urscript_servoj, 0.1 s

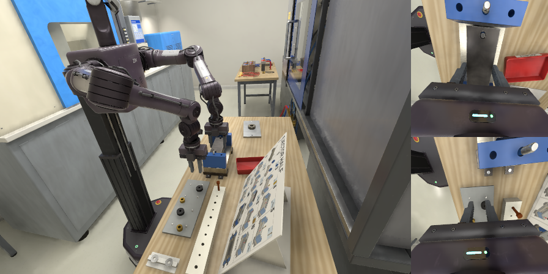R joints 95 41 -123 106 -60 -5 67, 427 -190 92, 0 0 -100, 100 -7 0, 26. L joints 90 3 -116 73 -65 7 68, 501 -8 104, 0 0 -100, 100 -7 0, 58. Torso joints 863. Base. Camera 644 -829 624, -21 85 -49, 98 18 -10
servoj([1.6502, 0.7091, -2.1494, 1.8546, -1.0486, -0.0892, 1.1724]) # right
rq_move(194) # right
servoj([1.5742, 0.0585, -2.0239, 1.2796, -1.1316, 0.1267, 1.1827]) # left
rq_move(121) # left
set_torso([0.863])
set_base([0.000, 0.000, 0.0000])

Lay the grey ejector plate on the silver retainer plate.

servoj([1.6495, 0.7081, -2.1495, 1.8519, -1.0482, -0.0878, 1.1710]) # right
servoj([1.5715, 0.0557, -2.0254, 1.2736, -1.1313, 0.1279, 1.1799]) # left
rq_move(88) # left
set_base([0.000, 0.000, 0.0003])
